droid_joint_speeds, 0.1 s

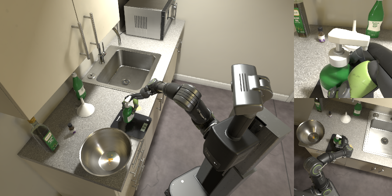R joints 151 -2 -73 123 98 -63 -59, 372 -450 128, 54 38 -75, 57 -82 0, 43, tips 17 16 113, 24 75 114, 7 75 114, -11 73 111, -29 96 92. Torso joints 737. Camera 597 220 987, -31 -60 -73, -89 46 0

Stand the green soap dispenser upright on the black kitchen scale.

[-0.05, 0.20, 0.12, 0.01, 0.18, 0.07, -0.26, 0.66, 0.000, 0.000, 0.000, 0.000, 0.000, 0.000, 0.000, 0.000, 0.000, 0.000, 0.000, 0.000, 0.000, 0.000, 0.000, 0.000]
